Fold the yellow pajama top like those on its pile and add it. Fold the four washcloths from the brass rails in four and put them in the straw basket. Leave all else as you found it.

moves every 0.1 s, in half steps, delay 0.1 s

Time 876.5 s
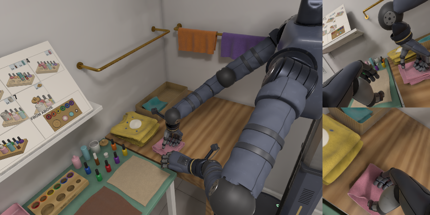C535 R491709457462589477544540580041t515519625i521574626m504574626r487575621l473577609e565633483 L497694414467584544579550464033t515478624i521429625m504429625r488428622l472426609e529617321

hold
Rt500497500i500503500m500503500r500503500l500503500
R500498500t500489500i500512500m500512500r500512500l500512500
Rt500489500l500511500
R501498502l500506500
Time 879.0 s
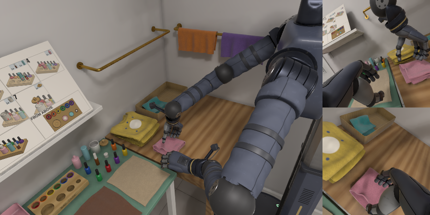C535 R492697458467592480536532587060t515509625i521584625m504584625r488585622l472587609e564630489 L497694414467584544579550464033t515478624i521429625m504429625r488428622l472426609e529617321

R522488518516476492500
R522490518516476492500
R525492519516476492500
R524494517514476493500
R522498518515476495500
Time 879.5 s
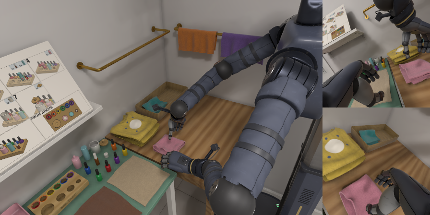C535 R499694464478597489515515598060t515509625i521584625m504584625r488585622l472587609e564629495 L497694414467584544579550464033t515478624i521429625m504429625r488428622l472426609e529617321

R519500517516474497500
R521500516514474498500
R521500516513474498500e518508529
R521500516513472498500e519510531
R522502518513472500500e516502532
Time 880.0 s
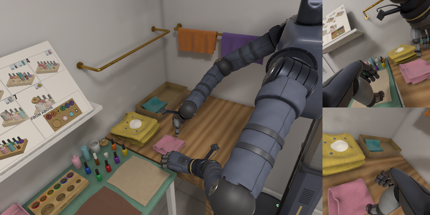C535 R505694469483598498492501600060t515509625i521584625m504584625r488585622l472587609e567629503 L497694414467584544579550464033t515478624i521429625m504429625r488428622l472426609e529617321

R522502518513474500500
R521502516513474498500 L500500500
R521502516513474498500
R524504517513474498500
R524504517513472500500
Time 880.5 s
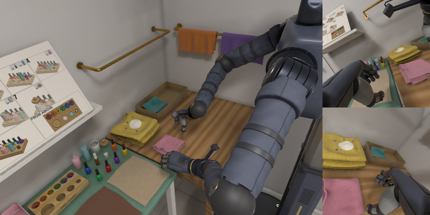C535 R510694473483598505467489594060t515509625i521584625m504584625r488585622l472587609e570628511 L497694414467584544579550464033t515478624i521429625m504429625r488428622l472426609e529617321

R523504520513472500500
R523506520513474498500e508484531
R523506516511476499500e506484526
R520506515511478499500
R517506512508484498500
